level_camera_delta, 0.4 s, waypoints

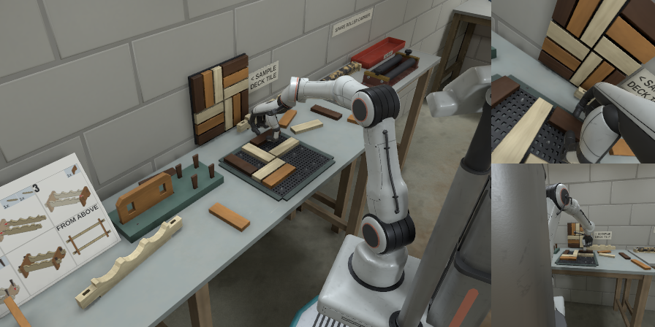R 64 911 1360, -4 100 -1, -71 -2 70, 21, tips 24 35 155, 24 92 157, 9 64 90, -14 61 79, -31 59 72. Base. Camera 1787, 0 61 79, 100 1 0

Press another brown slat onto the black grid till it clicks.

R500504500500500500485t501510497i502490496m500500500r499500500l501500501 B500500500
